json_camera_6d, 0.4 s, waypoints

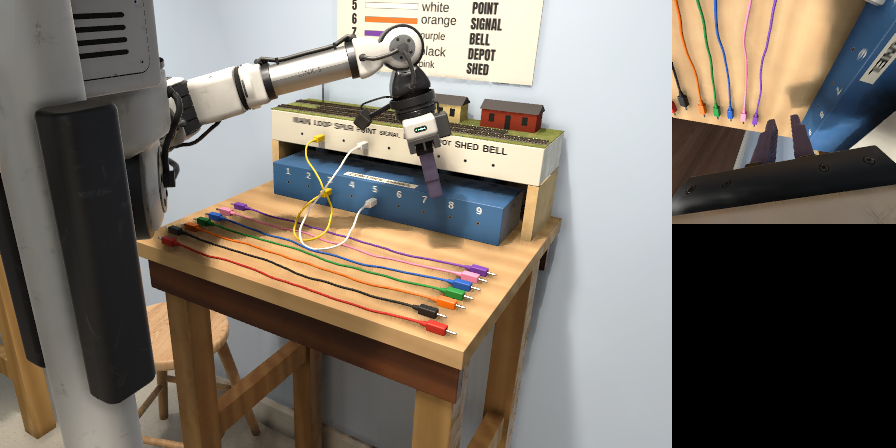R 157 -59 925, 28 92 29, 8 -32 95, 20. Base. Camera 407, 1 -92 -38
{"arm": {"position": [0.157, -0.059, 0.925], "rotation": [-0.958, 0.241, 0.158, 0.076, -0.317, 0.945], "gripper": 0.020}, "base": [0.000, 0.000, 0.000]}

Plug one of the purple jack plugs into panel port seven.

{"arm": {"position": [0.210, 0.008, 0.867], "rotation": [-0.782, 0.184, 0.595, 0.524, -0.324, 0.788], "gripper": 0.020}, "base": [0.000, 0.000, 0.000]}
